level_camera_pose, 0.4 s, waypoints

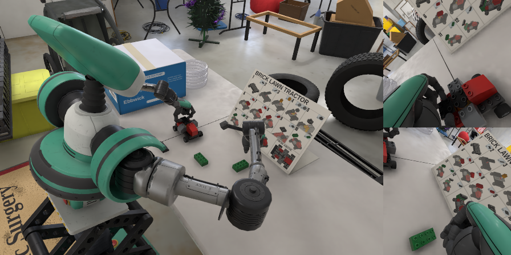R 231 787 858, 0 100 -1, 31 1 95, 0, tips 21 44 80, 17 47 124, 7 44 74, -10 40 66, -22 39 60. L -23 833 1117, 0 100 0, -85 0 -53, 16, tips 17 -25 107, 17 -67 108, 7 -45 63, -10 -43 56, -22 -42 51. Base. Camera 1629, 1 62 79, 100 -1 0
R558697464500600499531501595000t500500500i500500500m500500500r500500500l500500500 L494708529500600500415500447016t500500500i500500500m500500500r500500500l500500500 B500500500

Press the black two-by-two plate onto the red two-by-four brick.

Ri500501500 L494710529500600500415500447001t500494497i501508497m500501500l501501500
